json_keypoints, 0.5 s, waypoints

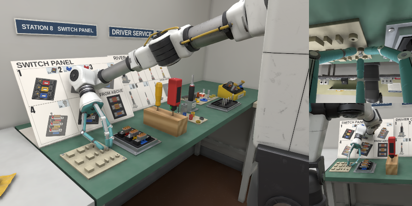R 510 -102 24, -70 25 -67, -61 -70 37, 17, tips 0 -15 200, 13 7 200, -13 7 200. Camera 32 340 377, 52 -80 -30, -83 -55 4
{"arm": {"points": [593.7, -132.7, 104.3, 521.3, -89.1, 17.1, 498.6, -115.2, 30.8], "thumb": [0.0, -15.1, 199.6], "index": [13.0, 7.4, 199.9], "middle": [-13.1, 7.3, 199.7]}}

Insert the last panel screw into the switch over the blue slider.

{"arm": {"points": [581.6, -127.1, 133.6, 520.5, -89.7, 35.5, 494.9, -112.6, 49.8], "thumb": [0.0, -14.1, 199.9], "index": [12.8, 7.4, 199.9], "middle": [-13.3, 7.2, 199.7]}}
